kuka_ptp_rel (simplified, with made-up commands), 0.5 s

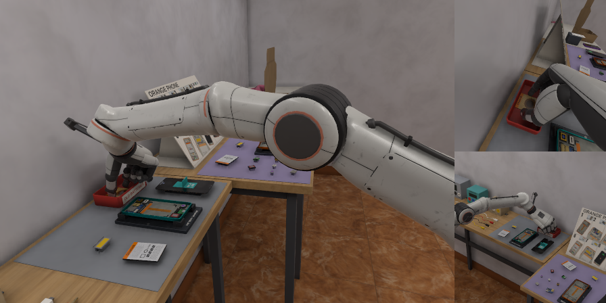R joints -10 58 43 -56 61 85, 955 59 26, 39 17 -91, 42 -91 1, 24, tips 21 34 177, 21 98 178, 9 62 100, -14 58 90, -30 55 84. Torso joints 357. Camera 199 419 409, 63 -69 -35, -75 -66 -5

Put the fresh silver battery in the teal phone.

PTP_REL {A1 0.04, A2 -0.89, A3 -2.56, A4 0.62, A5 3.20, A6 -3.73}
GRIP(24.0)
SET_thumb({thumb_x 0.2, thumb_y 1.5, thumb_z -0.2})
SET_middle({middle_x -0.5, middle_y -0.5, middle_z 3.9})
SET_ring({ring_x 0.0, ring_y -1.1, ring_z 2.5})
